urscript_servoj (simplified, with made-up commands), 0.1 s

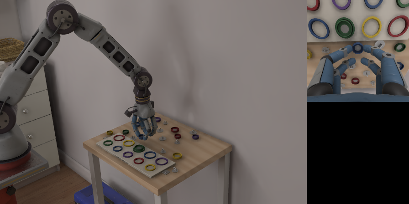R joints 27 35 106 0 39 -117, 784 -246 846, 1 0 -100, 0 100 0, 24, tips 18 -20 146, 18 20 146, -18 14 145, -18 -14 145. Torso joints 357. Base. Camera -122 -1353 1634, 60 69 -41, 74 -67 -5
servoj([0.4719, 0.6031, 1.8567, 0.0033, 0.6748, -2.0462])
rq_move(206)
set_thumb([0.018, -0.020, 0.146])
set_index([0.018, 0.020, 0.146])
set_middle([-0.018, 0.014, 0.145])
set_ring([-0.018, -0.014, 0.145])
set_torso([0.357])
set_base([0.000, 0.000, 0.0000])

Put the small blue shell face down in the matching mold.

servoj([0.4837, 0.5106, 1.9897, 0.0034, 0.6365, -2.0579])
rq_move(237)
set_thumb([0.018, -0.017, 0.145])
set_index([0.018, 0.016, 0.145])
set_middle([-0.018, 0.014, 0.144])
set_ring([-0.018, -0.013, 0.145])
